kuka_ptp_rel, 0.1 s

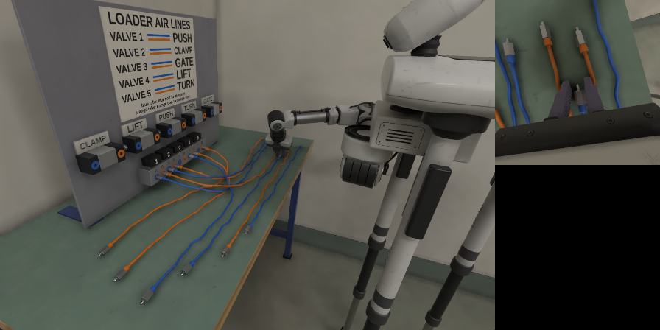R joints 95 100 -91 122 72 -98 116, 578 -341 15, -1 -50 -87, -100 1 0, 22. Torso joints 558. Base. Camera 276 750 503, 36 -82 -44, -91 -41 2

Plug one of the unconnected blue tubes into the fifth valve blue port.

PTP_REL {A1 -0.35, A2 -0.06, A3 0.15, A4 0.63, A5 0.20, A6 -0.48, A7 0.88}
GRIP(22.8)
